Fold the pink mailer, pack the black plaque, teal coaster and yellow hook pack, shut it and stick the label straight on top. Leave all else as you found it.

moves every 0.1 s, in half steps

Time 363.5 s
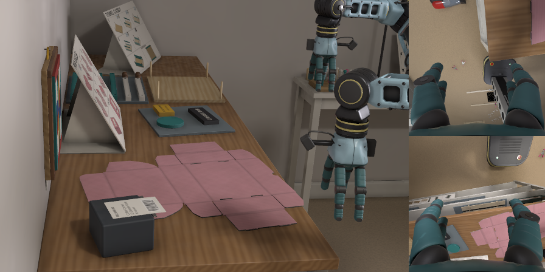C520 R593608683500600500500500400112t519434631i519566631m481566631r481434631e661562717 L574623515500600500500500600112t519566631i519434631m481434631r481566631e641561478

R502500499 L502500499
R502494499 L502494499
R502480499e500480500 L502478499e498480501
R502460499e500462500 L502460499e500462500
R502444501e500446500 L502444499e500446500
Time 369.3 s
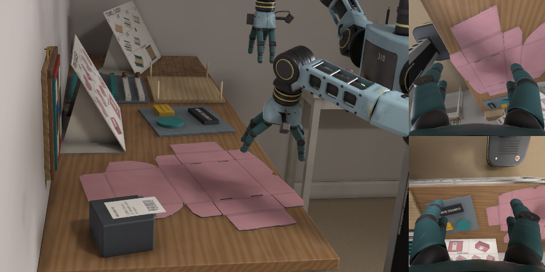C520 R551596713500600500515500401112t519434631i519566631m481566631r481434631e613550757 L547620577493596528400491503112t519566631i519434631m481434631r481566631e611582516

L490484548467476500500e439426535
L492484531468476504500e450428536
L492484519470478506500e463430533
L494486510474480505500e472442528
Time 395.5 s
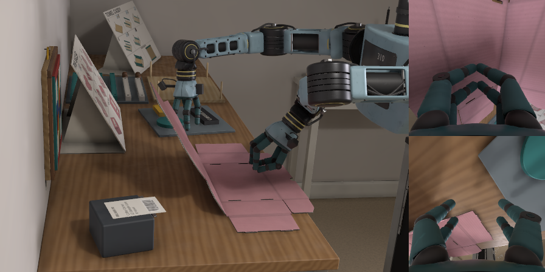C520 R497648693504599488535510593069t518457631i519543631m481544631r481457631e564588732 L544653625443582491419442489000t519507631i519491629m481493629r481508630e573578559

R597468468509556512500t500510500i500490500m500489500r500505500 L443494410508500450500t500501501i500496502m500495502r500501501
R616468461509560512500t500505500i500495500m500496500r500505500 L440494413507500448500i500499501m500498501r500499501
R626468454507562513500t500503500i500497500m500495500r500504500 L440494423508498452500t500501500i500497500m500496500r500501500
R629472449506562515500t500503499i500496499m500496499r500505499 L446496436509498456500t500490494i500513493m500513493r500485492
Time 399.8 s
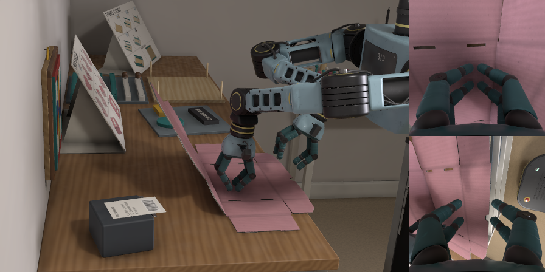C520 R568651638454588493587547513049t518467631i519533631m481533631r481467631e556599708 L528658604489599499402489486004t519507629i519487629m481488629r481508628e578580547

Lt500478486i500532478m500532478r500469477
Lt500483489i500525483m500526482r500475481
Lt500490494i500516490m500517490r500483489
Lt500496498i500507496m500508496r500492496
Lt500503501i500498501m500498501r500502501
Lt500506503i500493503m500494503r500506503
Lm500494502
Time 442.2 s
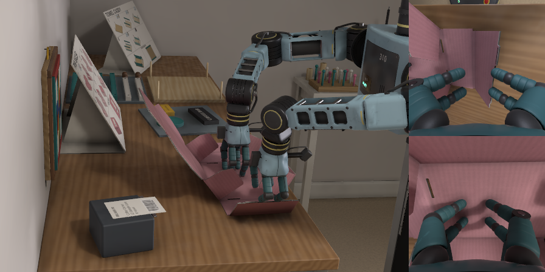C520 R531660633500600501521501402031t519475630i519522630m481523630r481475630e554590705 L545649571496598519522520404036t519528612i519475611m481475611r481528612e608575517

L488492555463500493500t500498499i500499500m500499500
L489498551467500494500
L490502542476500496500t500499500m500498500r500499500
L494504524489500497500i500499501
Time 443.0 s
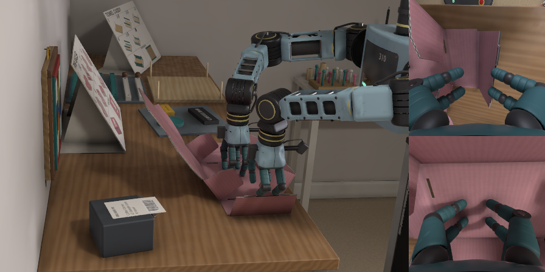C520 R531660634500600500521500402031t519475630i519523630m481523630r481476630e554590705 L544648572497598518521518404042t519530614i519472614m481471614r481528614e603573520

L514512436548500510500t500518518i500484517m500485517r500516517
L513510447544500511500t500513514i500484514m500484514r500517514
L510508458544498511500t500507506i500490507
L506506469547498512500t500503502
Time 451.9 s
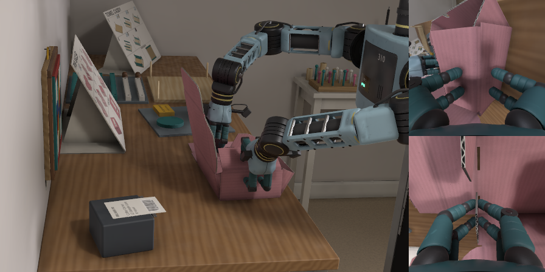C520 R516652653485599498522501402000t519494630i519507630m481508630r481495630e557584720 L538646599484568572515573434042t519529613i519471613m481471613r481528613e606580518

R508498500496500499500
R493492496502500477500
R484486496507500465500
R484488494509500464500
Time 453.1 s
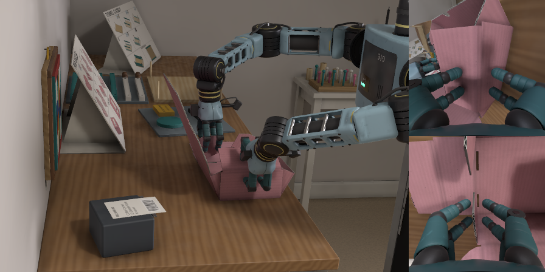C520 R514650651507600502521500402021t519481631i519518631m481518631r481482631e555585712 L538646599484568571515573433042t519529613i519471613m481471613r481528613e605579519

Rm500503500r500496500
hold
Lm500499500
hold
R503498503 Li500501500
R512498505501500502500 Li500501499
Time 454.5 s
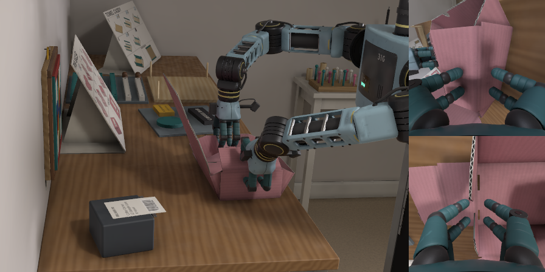C520 R525650655500600500522500402024t519480631i519520631m481520631r481480631e558584723 L538646599484568571515573433041t519529613i519472612m481471613r481528613e605579519

hold
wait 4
R501500504
hold
hold
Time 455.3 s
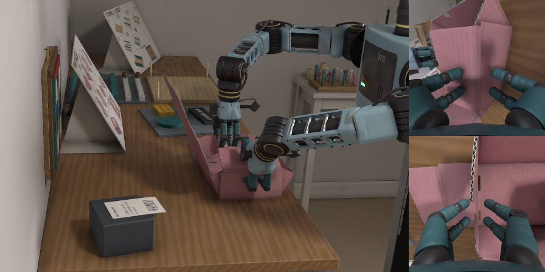C520 R525650655500600500522500402024t519480631i519520631m481520631r481480631e559584723 L538646599484568571515573433041t519529613i519472612m481471613r481528613e605579519

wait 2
R505500503501498498500t500505500i500496500m500496500r500505500
R505500505502498493500
R505502505502498491500t500505500i500496500
R505502505502498491500t500504500i500496500m500496500r500504500
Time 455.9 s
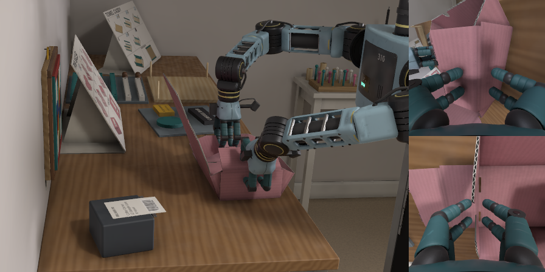C520 R526650656502600501522500403016t519484631i519517631m481517631r481484631e559584723 L538646599484568571515573433041t519529613i519472612m481471613r481528613e605579519

Rt500502499i500497499m500497499r500504499
Rt500509496i500486495m500486495r500514494
Rt500503499i500496499m500496499r500505499
Rt500508498i500489496m500489496r500511496
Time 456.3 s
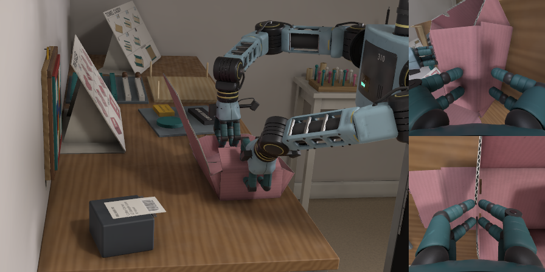C520 R526651656505600501523500403001t519491629i519509628m481509628r481492628e558584722 L538646599484568571515573433041t519529613i519472612m481471613r481528613e605579519

Rt500498503i500503503m500506503r500494503
Rt500505498i500491497m500491497r500508497
Rt500513493i500479488m500478488r500521488
Rt500520487i500469478m500468478r500531478
R502502501i500472480m500471480r500529480
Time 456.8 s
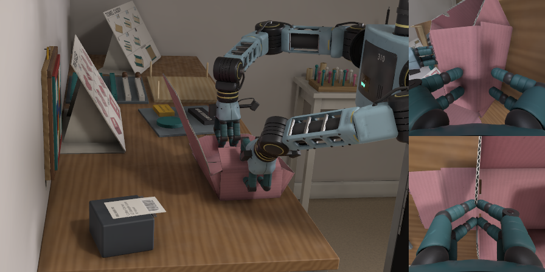C520 R526651656505600501523500403000t519493629i519506628m481506628r481494628e558585722 L538646599484568571515573433041t519529613i519472612m481471613r481528613e605579519

R502506501
R502516501501500502500t500517490m500475482r500525482
R502526499499500502500
R502534499499500504500
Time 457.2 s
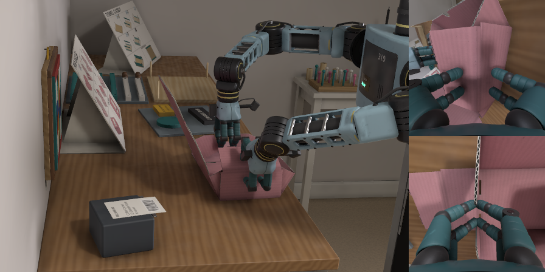C520 R526651656504600501523500403000t519493628i519505628m481504627r481496627e558585722 L538646599484568571515573433041t519529613i519472612m481471613r481528613e605579519

R501542498499500504500
R501550498
R501558498499500502500
R500564500499500502500
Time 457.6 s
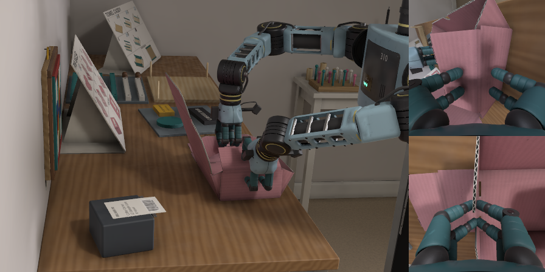C520 R526654655501600501522500403000t518492628i519504626m481504627r481496627e559586722 L539646599484568571515573433041t519529613i519472612m481471613r481528613e605579519

R498548499
R503536495 L499500502500500500500
Rt500520489i500476484
hold
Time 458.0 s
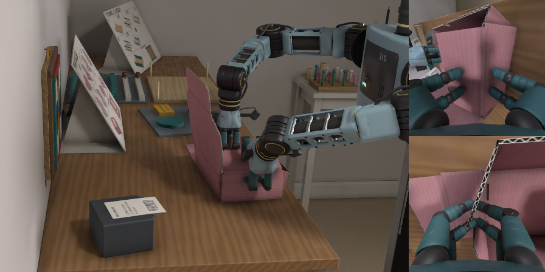C520 R526657657500600501521501402000t519489629i519502625m481503627r481493627e559587723 L539645599484569571515573433041t519529613i519472612m481471613r481528613e605579519

Lr500501501
hold
hold
R502522491
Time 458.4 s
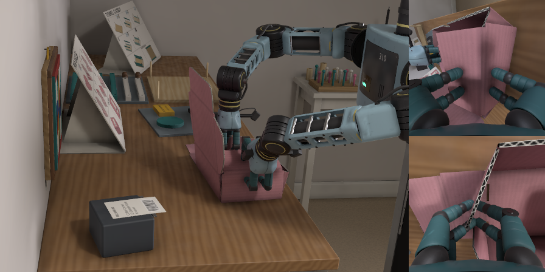C520 R526657657500600501521501402000t519489629i519502625m481503627r481493627e559587723 L539645598484569571515573433041t519529613i519472612m481471613r481529613e605579519

R502522493
R501522498
R500520500
R500520500
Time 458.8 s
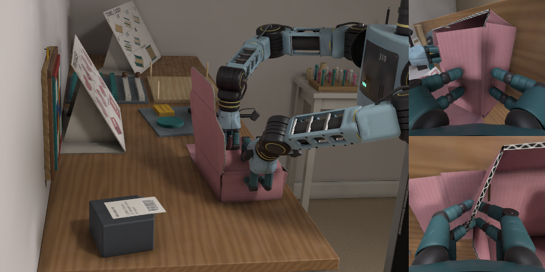C520 R525658657500600501521501402000t519489629i519502625m481503627r481493627e559587723 L539645598484569571515573433041t519529613i519472612m481471613r481529613e606579518

R500518500
hold
R501516498
hold
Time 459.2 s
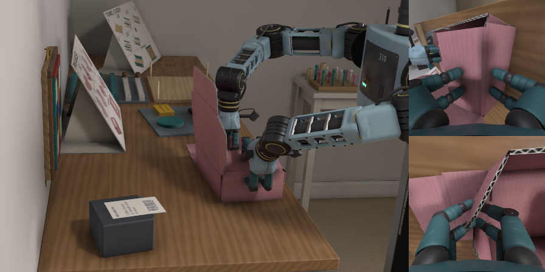C520 R525658658500600501522501402000t519489629i519502625m481503627r481493627e559588724 L539645598484569571515573433041t519529613i519472612m481471613r481529613e606579518

hold
hold
hold
hold
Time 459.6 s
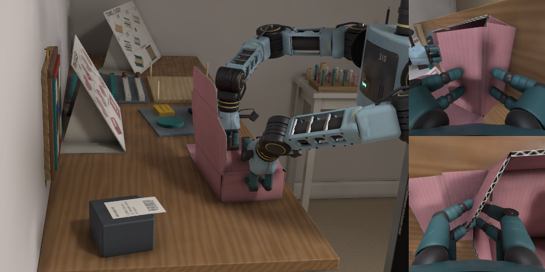C520 R525658658500600501522501402000t519489629i519502625m481503627r481493627e559588724 L539645598484569571515573433041t519529613i519472612m481471613r481529613e606579518

Lr500499500
hold
hold
hold
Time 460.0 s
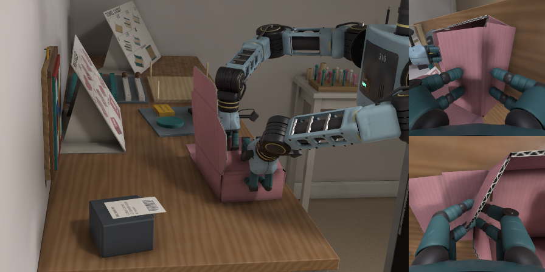C520 R525658658500600501522501402000t519489629i519502625m481503627r481493627e559588724 L539645598484569571516573433041t519529613i519472612m481471613r481529613e606579518

hold
hold
hold
hold
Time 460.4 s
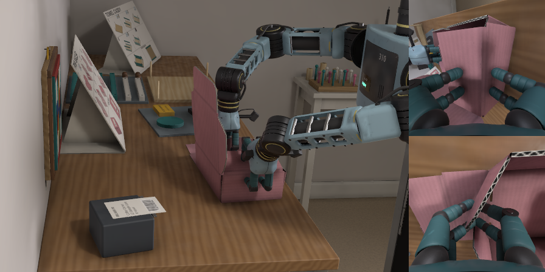C520 R525658658500600501522500402000t519489629i519502625m481503627r481493627e559588724 L539645598484569571516573433041t519529613i519472612m481471613r481529613e606579518

hold
hold
hold
hold
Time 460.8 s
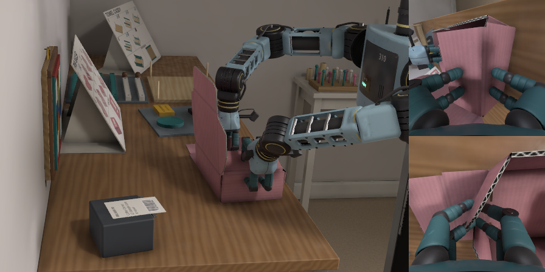C520 R525658658500600501522501402000t519489629i519502625m481503627r481493627e559588724 L539645598484569571516573433041t519529613i519472612m481471613r481529613e606579518

hold
hold
hold
hold
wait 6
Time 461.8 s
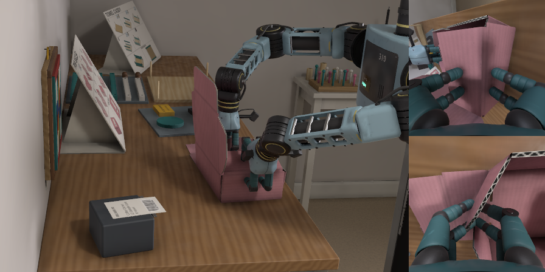C520 R525659658500600501522501402000t519489629i519502625m481503627r481493627e559588724 L539645598484569571515573433041t519529613i519472612m481471613r481529613e606579518

hold
hold
hold
hold
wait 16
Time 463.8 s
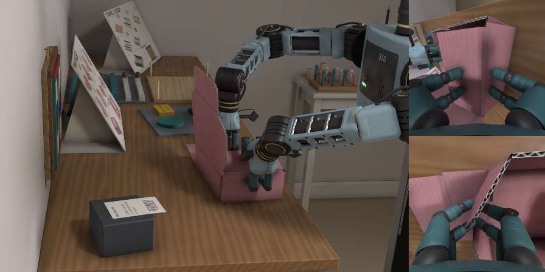C520 R525659658500600501522501402000t519489629i519502625m481503627r481493627e559588724 L539645598484569571515573433041t519529613i519472612m481471613r481529613e606579518

hold
hold
Lm500501500
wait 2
L500512508482496494500
L500524508464492491500
L501532510458492488500r500500501
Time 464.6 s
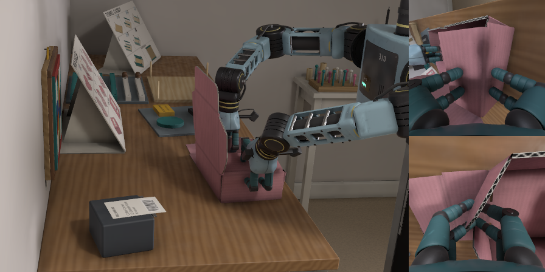C520 R525659658500600501522501402000t519489629i519502625m481503627r481493627e559588724 L539647598484574566518568429041t519529613i519472612m481471613r481528613e604576520

L500538508460496490500i500499501
L500540506469498492500
L499540504476500494500i500501500m500501500r500499500
L499534502480500495500t500496499i500506498m500506498r500494498
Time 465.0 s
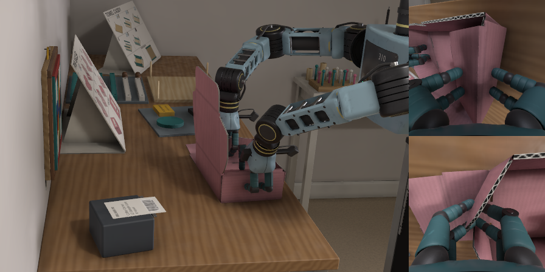C520 R525659658500600500522500402000t520489629i519502625m481503627r481493627e559588724 L539652598486585550523552418041t519528613i519472613m481472612r481529613e597570525

L500530500484500496500e475502521
L501534498486500495500e483508513
L503538495488500495500e484516510
L502540493488500495500
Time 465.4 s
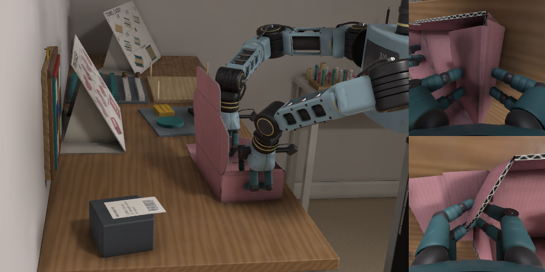C520 R525659658500600500522500402000t520489629i519502625m481503627r481493628e559588724 L539652599486588546523548415039t519528613i519473611m481473611r481529613e595569527

L504542491488500495500
L503544489486500493500
L505548488484500494500
R497502495500500500500 L497504495500500500500
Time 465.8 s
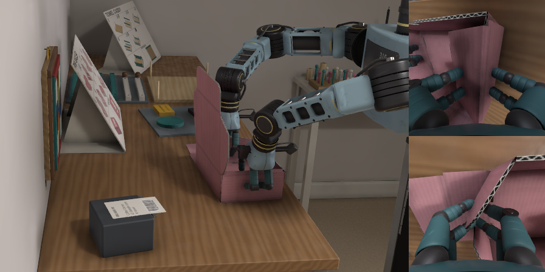C520 R525659658500600500522500402000t520489629i519502625m481503627r481493628e559588723 L539652598487589543523545414039t519528613i519473611m481473611r481528613e595569527

L497504495502500499500
hold
hold
Lm500503499
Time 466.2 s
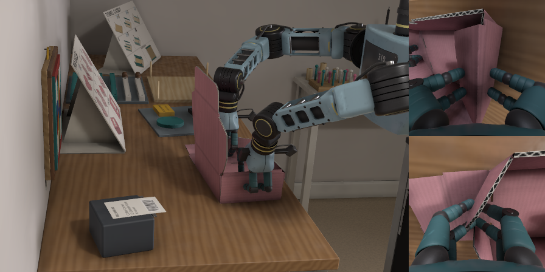C520 R524658657501600500521500402000t520489629i519502626m481503627r481493628e559588724 L538653597487589545524546415034t519526612i519475611m481475611r481525611e596570526

hold
hold
L501498504m500501499
R504508499 L501494504504500501500t500499500i500501500m500501500r500499500
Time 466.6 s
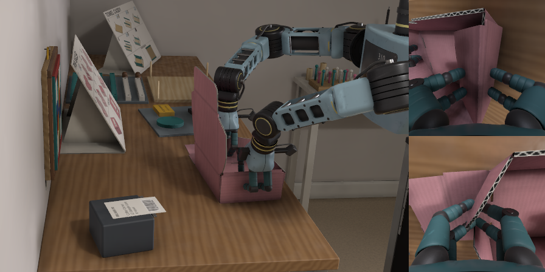C520 R524658658500600500522500402000t520489629i519503626m481503627r481493628e559587724 L538652597487589544524546414034t519526612i519476611m481475611r481526612e596569526

R504512499 L501490502509500504500t500501500i500499500m500500501r500501500
L501484502514500505500t500502501i500499501m500499501r500501501
L502482499516502504500t500501501
L502482499516502504500t500500501
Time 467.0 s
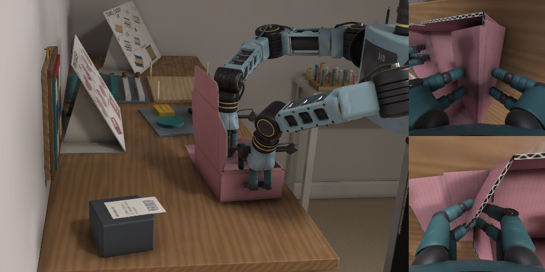C520 R524659658500600500521500402000t520489629i519502626m481503627r481493628e559588724 L538650598486586550523552418039t519529613i519474613m481474612r481528613e598571524

L501484498516502504500
hold
Lr500497500
Lt500498500
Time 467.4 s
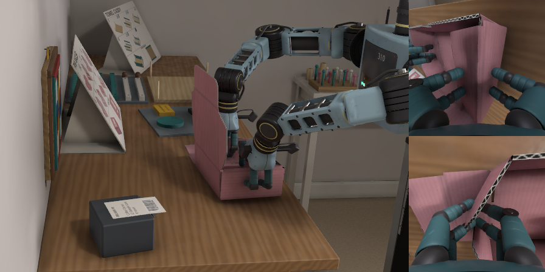C520 R524659658500600500521500402000t520489629i519502626m481503627r481493628e559588724 L538648597485582555521557420040t519529614i519473613m481474612r481529613e601572522

Li500502500m500501500r500497499
Lm500502500r500497499
Lt500498500r500496499
Li500503499
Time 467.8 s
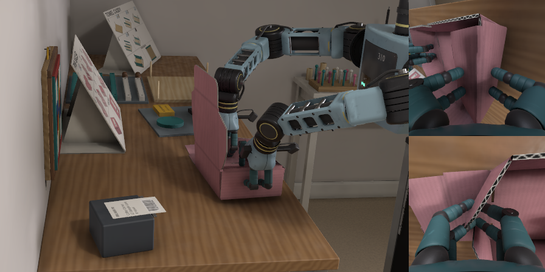C520 R524659658500600500521500402000t520489629i519502626m481503627r481493628e559588724 L538648597485582555521557420039t519528614i519473613m481474613r481528613e601573522

L501508498r500496499
L503518497498498499500
L501526498493498496500r500496498
L502530499488498495500m500502499
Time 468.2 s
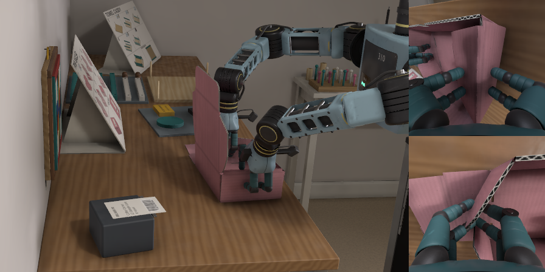C520 R524659658500600500521500402000t520489629i519503626m481503627r481493628e559588724 L538651597485583553522555420038t519528614i519474613m481474613r481527613e600573522

L500528500484500496500i500503499
L500524500485500498500t500499499m500502499
L501522502487500497500r500499500
L501518502r500500501
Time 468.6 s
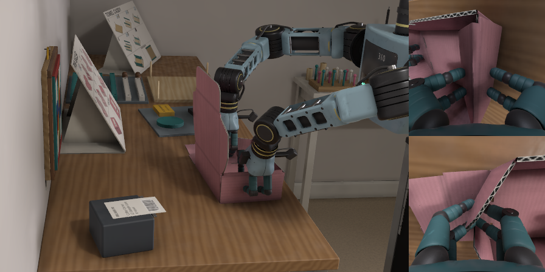C520 R524659658500600500521500402000t520489629i519503626m481503627r481493628e559588723 L538654597487587547523549416035t519527613i519476612m481475612r481524611e597572525

hold
Li500500501r500501501
Lt500501501m500500501r500501502
L502504501i500499501r500502502
hold
Lt500501500r500502501
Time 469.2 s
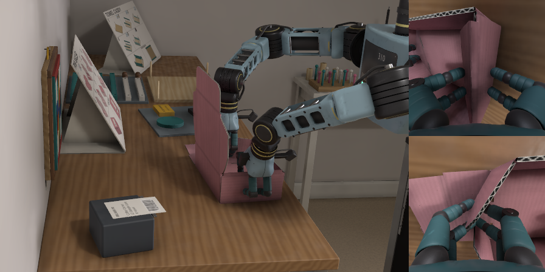C520 R524659658500600500521500402000t520489629i519503626m481503627r481493628e559588724 L538655597487588546524547415036t519528614i519475613m481475612r481526613e596571526

Li500500499m500500499r500500499
L502504499498500499500t500495497i500507496m500507496r500492496
L504506499496500499500t500490495i500513492m500513492r500485492
L503508497494500500500t500489494i500515491m500515491r500484491
